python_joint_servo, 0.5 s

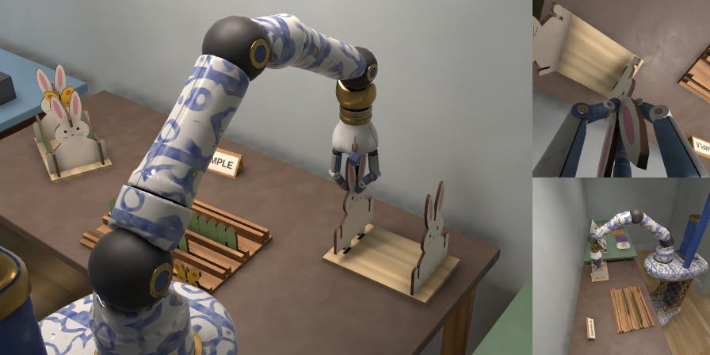R joints -2 46 -10 76 7 59 -96, 615 -43 956, -1 -2 -100, 4 100 -2, 1, tips 0 -9 146, 4 7 143, -5 7 144. Torso joints 576. Base. Camera -432 -584 1765, 67 49 -56, 56 -83 -4
arm.servo_j([-0.035, 0.798, -0.171, 1.334, 0.121, 1.031, -1.676])
arm.gripper.move(0.001)
arm.move_thumb(0.000, -0.009, 0.146)
arm.move_index(0.004, 0.007, 0.143)
arm.move_middle(-0.005, 0.007, 0.144)
torso.move(0.576)
base.move(0.000, 0.000, 0.000)

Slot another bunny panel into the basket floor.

arm.servo_j([-0.031, 0.812, -0.167, 1.341, 0.121, 1.009, -1.678])
arm.gripper.move(0.038)
arm.move_thumb(0.000, 0.022, 0.122)
arm.move_index(-0.026, -0.015, 0.111)
arm.move_middle(0.026, -0.014, 0.112)
